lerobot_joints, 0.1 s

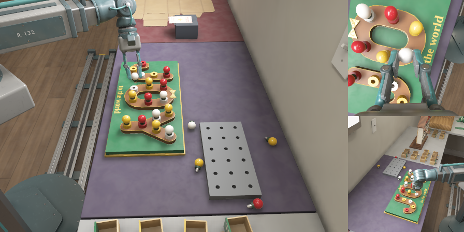R joints 17 89 19 19 -25 -96 103, 472 -229 866, -24 -37 -90, -86 51 2, 24. Torso joints 593. Base. Camera -62 -899 1457, 54 49 -69, 67 -74 0
{"j1.pos": 16.9, "j2.pos": 88.6, "j3.pos": 19.2, "j4.pos": 19.2, "j5.pos": -25.2, "j6.pos": -95.7, "j7.pos": 102.9, "grip.pos": 25, "t1.pos": 592.9, "forward.pos": 0.0, "left.pos": 0.0, "turn_left.pos": 0.0}

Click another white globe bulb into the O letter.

{"j1.pos": 14.4, "j2.pos": 85.9, "j3.pos": 17.5, "j4.pos": 17.5, "j5.pos": -28.5, "j6.pos": -94.9, "j7.pos": 107.2, "grip.pos": 0, "t1.pos": 593.0, "forward.pos": 0.1, "left.pos": 0.1, "turn_left.pos": 0.0}
